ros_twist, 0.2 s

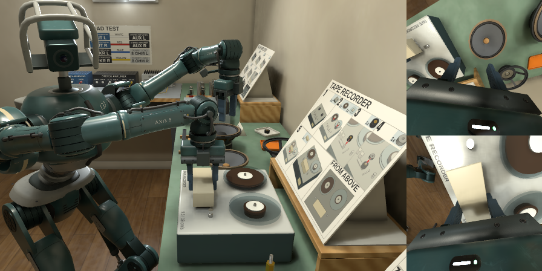R 525 30 130, 1 1 -100, 82 57 1, 51. L 449 295 243, 0 0 -100, 0 100 0, 60. Base. Camera 937 -617 561, -50 79 -35, 84 54 1

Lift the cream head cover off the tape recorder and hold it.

right_twist: {linear: {x: -0.001, y: 0.001, z: 0.038}, angular: {x: 0.00, y: 0.00, z: 0.00}}
right_gripper: {position: 0.041}
left_twist: {linear: {x: 0.000, y: 0.000, z: 0.000}, angular: {x: 0.00, y: 0.00, z: 0.00}}
left_gripper: {position: 0.060}
cmd_vel: {linear: {x: 0.000, y: 0.000}, angular: {z: 0.00}}
